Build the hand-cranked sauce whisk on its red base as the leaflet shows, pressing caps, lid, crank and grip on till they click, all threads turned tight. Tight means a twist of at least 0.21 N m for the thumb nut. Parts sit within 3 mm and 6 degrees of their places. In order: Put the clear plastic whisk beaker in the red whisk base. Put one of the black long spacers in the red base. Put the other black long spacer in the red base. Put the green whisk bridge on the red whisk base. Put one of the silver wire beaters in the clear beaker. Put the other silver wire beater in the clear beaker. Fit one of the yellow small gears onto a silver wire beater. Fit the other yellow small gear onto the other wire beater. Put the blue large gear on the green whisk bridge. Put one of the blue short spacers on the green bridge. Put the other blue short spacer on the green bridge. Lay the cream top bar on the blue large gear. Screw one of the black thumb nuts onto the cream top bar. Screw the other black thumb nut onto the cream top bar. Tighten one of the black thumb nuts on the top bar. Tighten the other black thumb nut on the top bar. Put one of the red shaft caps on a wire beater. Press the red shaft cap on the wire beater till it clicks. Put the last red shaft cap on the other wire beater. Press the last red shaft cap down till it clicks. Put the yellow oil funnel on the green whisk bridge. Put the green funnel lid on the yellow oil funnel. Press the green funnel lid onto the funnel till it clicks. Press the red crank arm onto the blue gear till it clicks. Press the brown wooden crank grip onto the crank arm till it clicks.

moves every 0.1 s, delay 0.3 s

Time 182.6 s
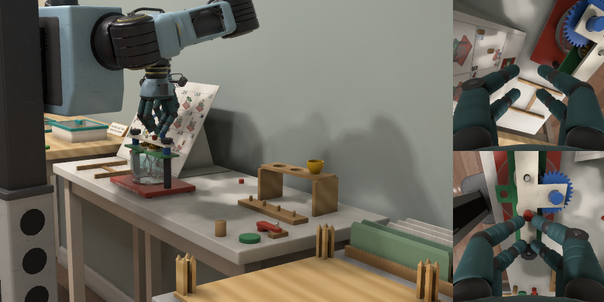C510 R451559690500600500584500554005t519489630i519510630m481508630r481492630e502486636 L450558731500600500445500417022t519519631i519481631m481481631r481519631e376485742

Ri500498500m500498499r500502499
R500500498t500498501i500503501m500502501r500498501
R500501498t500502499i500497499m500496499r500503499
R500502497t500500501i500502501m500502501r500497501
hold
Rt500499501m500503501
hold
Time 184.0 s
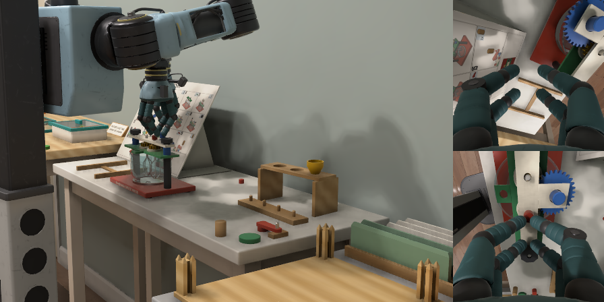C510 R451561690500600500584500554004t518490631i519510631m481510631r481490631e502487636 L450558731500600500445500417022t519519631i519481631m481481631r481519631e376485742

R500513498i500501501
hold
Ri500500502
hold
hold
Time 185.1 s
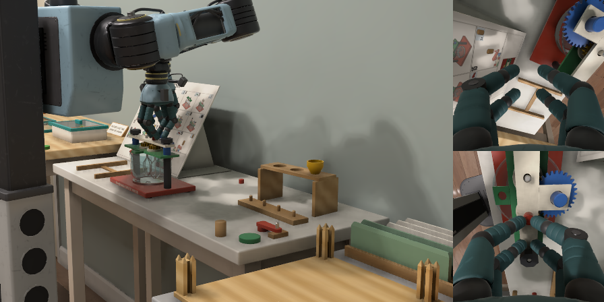C510 R451562690500600501584500554010t518486631i519512631m481513631r481487631e502488636 L450559731500600500445500417022t519519631i519481631m481481631r481519631e376485742

R500499498i500498498
R500506499i500498499
R500512499
R500514499
hold
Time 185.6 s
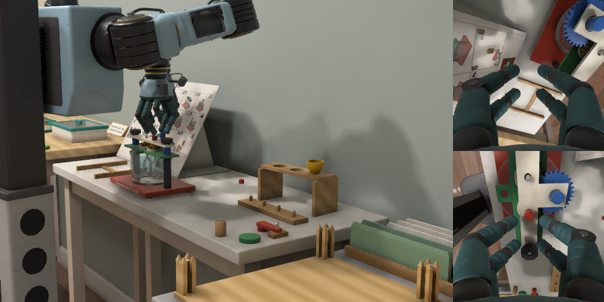C510 R451559690500600500584500554024t518480632i519520631m481519631r481481631e502487636 L450558731500600500445500417022t519519631i519481631m481481631r481519631e376485742

R500504498
hold
Rt500506499i500495500m500496500r500505500
hold
Rt500506500i500495500m500496500
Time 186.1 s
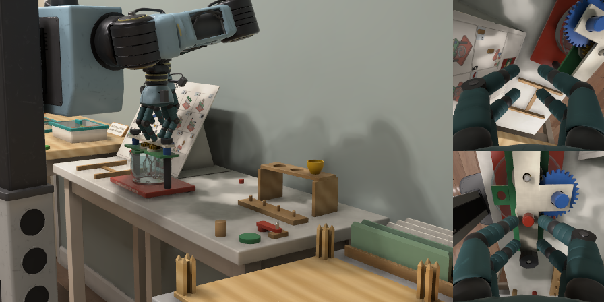C510 R451564690500600500584500554023t518480632i519520631m481519631r481481631e502489636 L450558731500600500445500417022t519519631i519481631m481481631r481519631e376485742

Rt500505500i500495500m500496500r500505500
Rt500500501i500495500m500496500r500505500
Rt500499500i500500499m500496500
Ri500500499m500496500r500505500
Rm500496500r500505500
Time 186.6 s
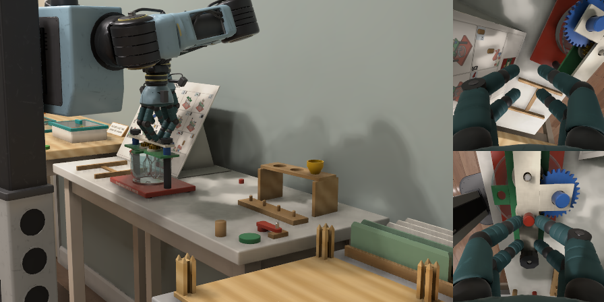C510 R451564690500600500584500554012t518487632i519515632m481514631r481487631e502489636 L450558731500600500445500417022t519519631i519481631m481481631r481519631e376485742

Rm500496500r500505500
Rm500495500r500504500
hold
Rt500503499i500497499m500497499r500503499
Rt500505498i500495498m500496497r500505497
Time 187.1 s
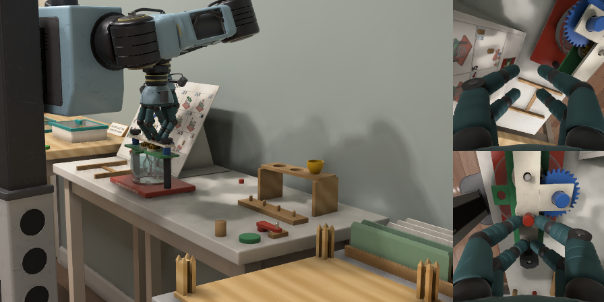C510 R451564690500600500584500554014t518485632i519515631m481509631r481493631e502489636 L450558731500600500445500417022t519519631i519481631m481481631r481519631e376485742

R500499499i500494498
R500498499m500496498
R500496499
hold
hold
R500498499
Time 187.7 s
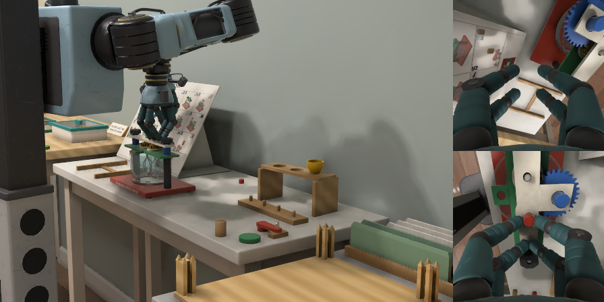C510 R451563690500600500584500554011t518487631i519515631m481508630r481495630e502489636 L450558731500600500445500417022t519519631i519481631m481481631r481519631e376485742

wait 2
R500500498t500501499i500497499m500498499r500502499
R500501498t500501500i500501500m500499500r500501500 L501499498500497500500
R500500498t500498500i500502500m500502500r500498500 L510497496500484498500
R499497499t500496500i500504500m500505500r500496500e499496500 L520495492500469497500
R500492499t500493500i500506500m500510500r500488500 L528494490500456496500e524493494
R500486498t500495500i500504500 L532494488500450495500e527492492
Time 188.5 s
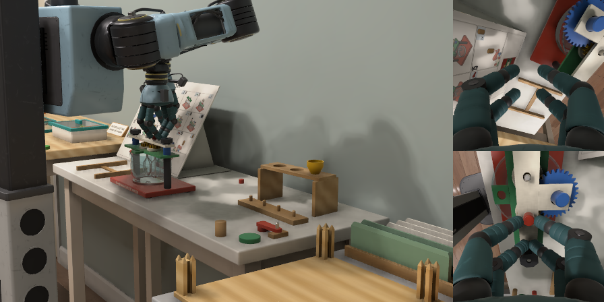C510 R451563690500600500584500554013t518487631i519515631m481508631r481494631e502489636 L450558731500600500446500416022t519519631i519481631m481481631r481519631e377485742

R503478497500501500500t500498500i500501500m500507500 L533493488499448495500e527492491
R507474494500504500500t500496500i500504500m500508500r500491500 L533493488498448494500
R520480488500512500500t500487500i500512500m500515500r500484500 L533493488497448494500
R534491479500522500500 L533494488497448494500
R551500470500533500500i500509500m500510500 L533496488496448494500
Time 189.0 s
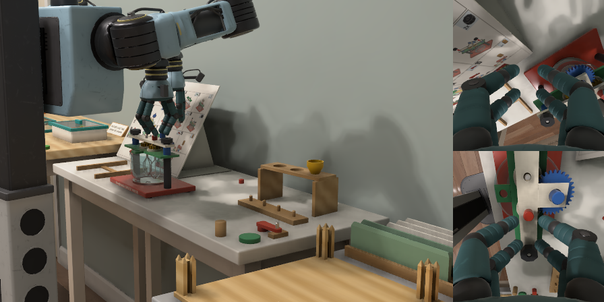C510 R452557690500600500585500553023t518480631i519520631m481518631r481483631e503484634 L463556727506600502513501401022t519519631i519481631m481481631r481519631e388482739

R562503464500540500500t500497500 L533498488495448494500
R567505460499543500500e526500438 L532503488494448494500e526499486
R569505459499545500500e520501437 L531508488494448493500
R569505460499545500500 L529513490494448493500
R569504460499545499500 L527517491493448493500
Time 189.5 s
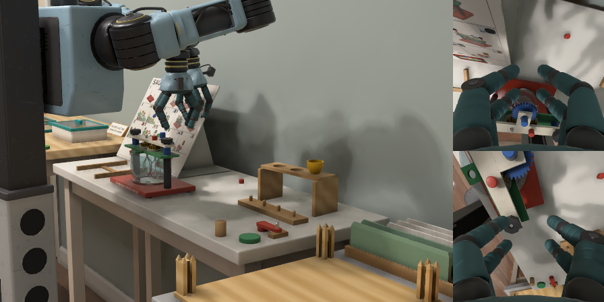C510 R471555679500600501599500513048t518468631i519532631m481532631r481468631e514483614 L479554723512599503580492440022t519519631i519481631m481481631r481519631e399481734

R569505460499545499500 L526520491491448493500
R569505460499545499500 L524523492491449493500
R569505460499545499500 L523524492490449492500
R569505459499545499500e495510460 L521525492490449492500
R569505460499545499500e494509467 L521526493489449492500
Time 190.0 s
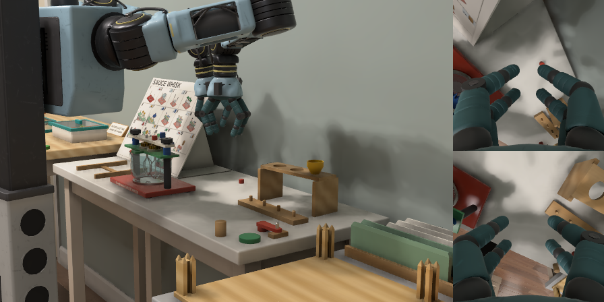C510 R502557662499600501585501447048t518468631i519532631m481532631r481467631e519487586 L492561718519598504597481517022t519519631i519481631m481481631r481519631e410484728

R568504461499544499500e494507474 L520526493488449492500
R561504464499540499500 L520526493487449492500
R552504470499534499500 L520526493486450492500
R535509480499523499500 L520527493485450492500
R519514489499513499500 L519526493486452492500
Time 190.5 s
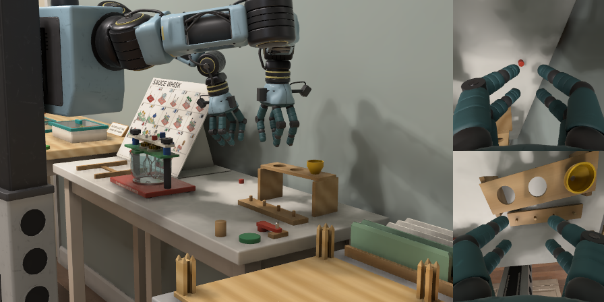C510 R533559644499600501532501405048t518468631i519532631m481532631r481467631e516491570 L502573715526596506552481583022t519519631i519481631m481481631r481519631e418491722

R507512496 L515526495489462493500
L509525496493475495500
L503518498496488497500
R498499500500500499500
hold
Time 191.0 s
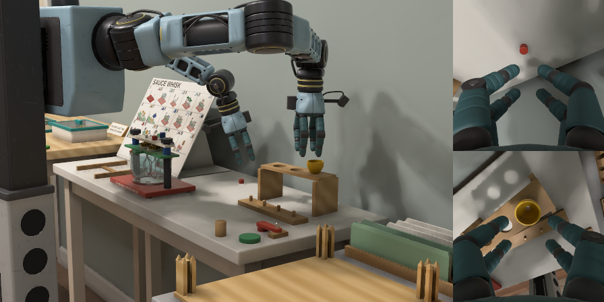C510 R546564638499600500505500400048t518468631i519532631m481532631r481467631e516493569 L512585713532594507485498599022t519519631i519481631m481481631r481519631e425500715

hold
hold
hold
hold
hold
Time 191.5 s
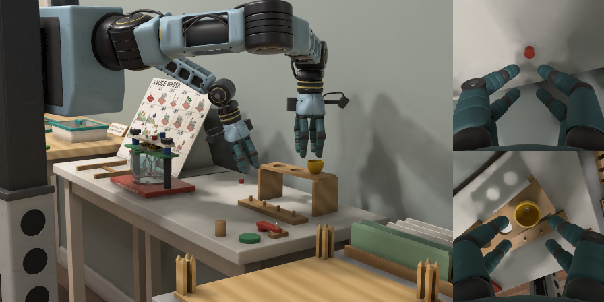C510 R546564638500600500505500400048t518468631i519532631m481532631r481467631e516493568 L512589712533594507479500598022t519519631i519481631m481481631r481519631e425502714

R497498501 L498499501
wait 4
L497508499
L496517499500499500500e500517498
L496522499e500522497
L497520500t500496500i500505500m500504500r500496500e500520496
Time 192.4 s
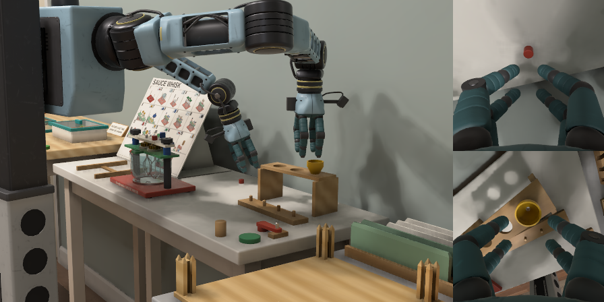C510 R545564638500600500505500400048t518468631i519532631m481532631r481467631e516493568 L512589713533594507479500598022t519519631i519481631m481481631r481519631e425502714

L498512500e500512496
L498505500t500496500i500505500m500504500r500496500e499506498
Lt500496500i500505500m500504500r500496500
Lt500496500i500505500m500504500r500496500
Lt500501500i500501500m500504500r500496500
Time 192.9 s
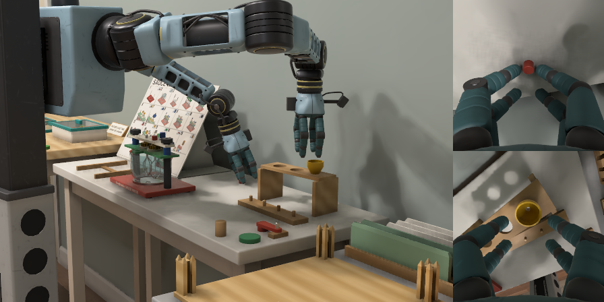C510 R545564638500600500505500400048t518468631i519532631m481532631r481467631e516493568 L512596712533594507478500597015t519516631i519484631m481484631r481516631e425509713

Lm500504500r500496500
Lm500504500r500496500
Lm500504500r500496500
Lm500504500r500496500
Lm500504500r500496500
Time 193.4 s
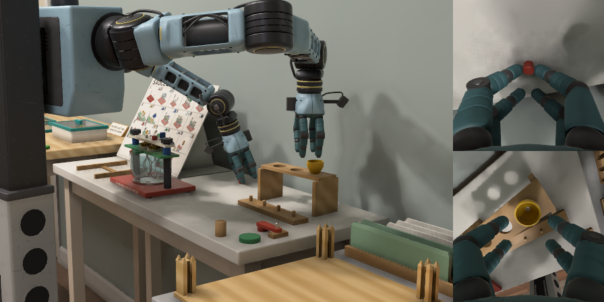C510 R545564638500600500505500400048t518468631i519532631m481532631r481467631e516493569 L512596712533594507478501597014t519515631i519485631m481489631r481511631e425509713

Lm500501500r500499500
Lt500496499i500507498m500505498r500495498
Li500508497m500506497r500494497
L498500500
L498497500t500496499
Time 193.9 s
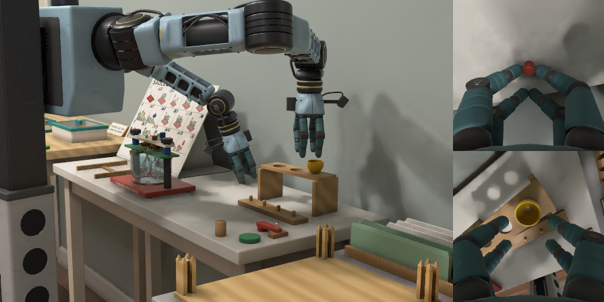C510 R545564638500600500505500400048t518468631i519532631m481532631r481467631e516493569 L512596712533594507478501597013t519515631i519485631m481493631r481507631e425509713

L498491500
L497477500t500497499i500505498m500504498r500496498
L493464499500502499500i500504499m500503499r500497499
L481459496500509499500
L466460494500518500500
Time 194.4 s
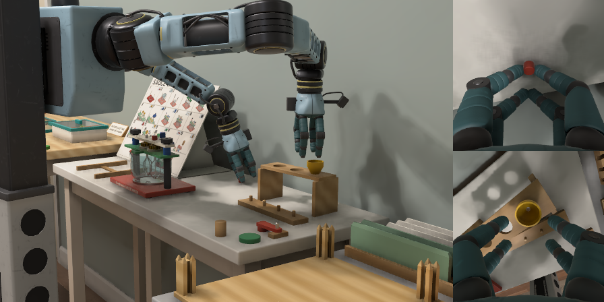C510 R545564638500600500505500400048t518468631i519532631m481532631r481467631e516493569 L511594712533594507478500597011t519514631i519487631m481494630r481506630e425507714

L452460491500527500500t500498499
L443459490500532501500
L438457488500534501500t500497499i500506498m500504498r500496498
L436458488500535501500m500505498r500495498
L436458488499535501500i500507498
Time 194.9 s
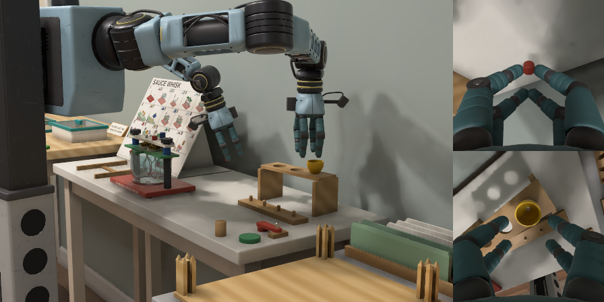C510 R545564638500600500505500400048t518468631i519532631m481532631r481467631e516493568 L497576709535594499505499600011t519514630i519486631m481493631r481507631e411490728

L436459488499535501500
L435463487499536501500
L433470487499536501500
L436479487499533501500e449501508
L442487488499529501500
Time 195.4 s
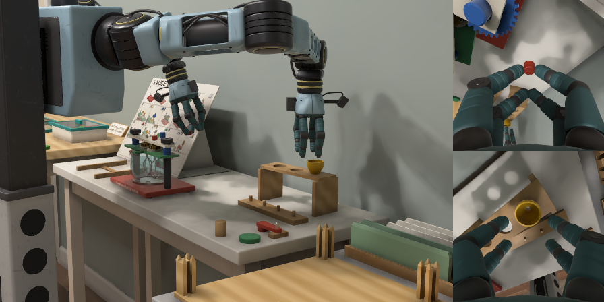C510 R545564638500600500505500400048t518468631i519532631m481532631r481467631e516493568 L469558704530594482555499584011t519514631i519487631m481494631r481506631e384482739

L457497491500521501500
L472505494500514501500
L486513497
L494515498t500497499i500504498m500504498r500497498
L497511499
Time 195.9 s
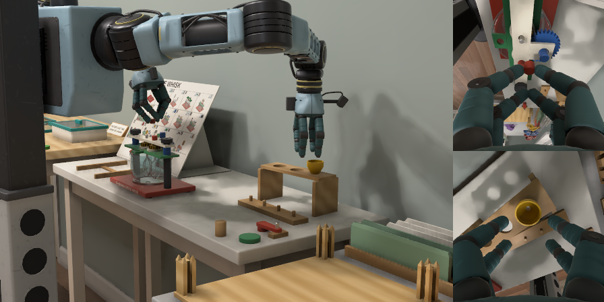C510 R545564638500600500505500400048t518468631i519532631m481532631r481467631e516493569 L447553699521594472583499556011t519514631i519487631m481494631r481506631e366483742

hold
hold
hold
hold
R499500500
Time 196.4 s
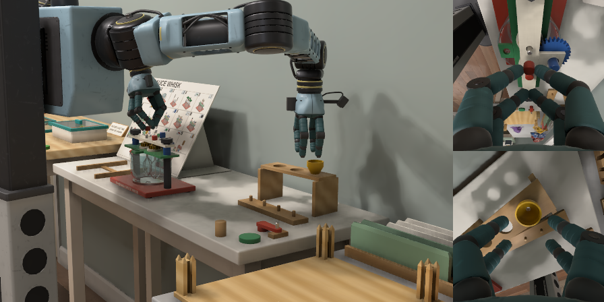C510 R545564638500600500505500400048t518468631i519532631m481532631r481467631e516493569 L445557698519594471584500554011t519514631i519487631m481494630r481507630e366485742

hold
L500500500
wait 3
L497502503499500500500
L495503506
L495505507
